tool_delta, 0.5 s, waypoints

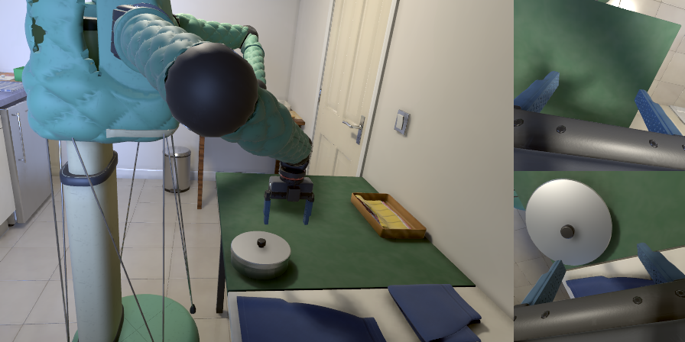R 127 486 901, 0 100 0, 99 -1 14, 102. L 16 432 1428, 0 100 0, -14 0 99, 108. Base. Camera 646, 3 36 93, 100 -9 0

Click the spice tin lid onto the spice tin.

R442578460500500500508 L500500500 B500500500
